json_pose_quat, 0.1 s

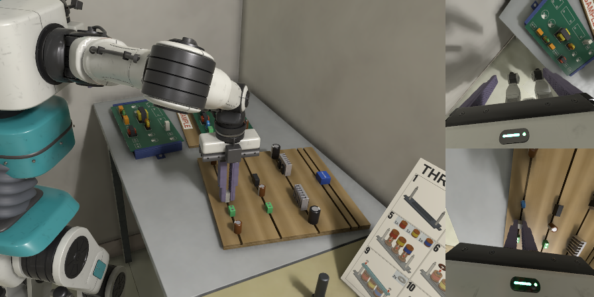R 126 -504 34, 0 0 -100, 45 -89 0, 11. L 345 22 176, 0 0 -100, 0 -100 0, 128. Base. Camera -607 -643 643, 82 17 -54, 23 -97 3
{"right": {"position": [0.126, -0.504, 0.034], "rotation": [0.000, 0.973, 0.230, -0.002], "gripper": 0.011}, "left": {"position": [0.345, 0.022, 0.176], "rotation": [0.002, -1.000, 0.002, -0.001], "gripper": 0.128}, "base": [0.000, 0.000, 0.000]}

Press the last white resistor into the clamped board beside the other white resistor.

{"right": {"gripper": 0.000}}
